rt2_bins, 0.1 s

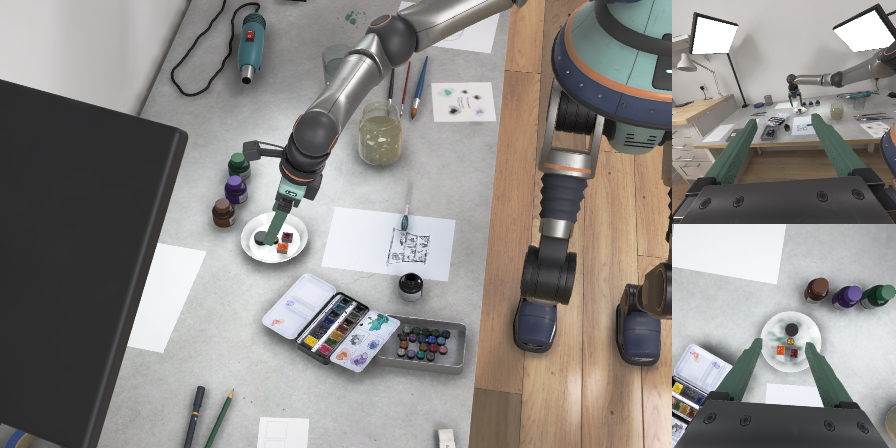R 444 -637 72, 0 -35 -94, -100 0 0, 63. L 387 67 328, 17 -98 -7, -98 -17 -9, 80. Camera 1517 -312 1313, -65 -13 -75, -17 98 -3

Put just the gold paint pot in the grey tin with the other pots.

0 128 128 128 128 128 128 55 128 128 128 128 128 128 0
